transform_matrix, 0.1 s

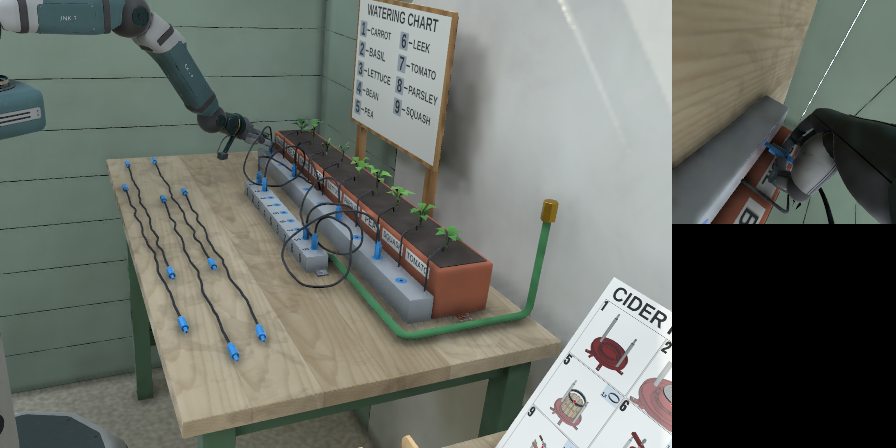R 834 -149 899, 62 -70 -37, 72 69 -11, 3, tips 18 34 106, 18 58 107, 7 45 63. Base. Camera -662 -1162 1427, 81 43 -39, 49 -87 6
matrix: -0.329 0.716 0.616 0.834 0.198 0.690 -0.696 -0.149 -0.923 -0.107 -0.369 0.899; gripper: 0.003; thumb: 0.018 0.034 0.106; index: 0.018 0.058 0.107; middle: 0.007 0.045 0.063
base: 0.000 0.000 0.000

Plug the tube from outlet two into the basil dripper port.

matrix: -0.351 0.707 0.614 0.835 0.179 0.694 -0.697 -0.149 -0.919 -0.135 -0.371 0.896; gripper: 0.000; thumb: 0.018 0.040 0.104; index: 0.019 0.053 0.105
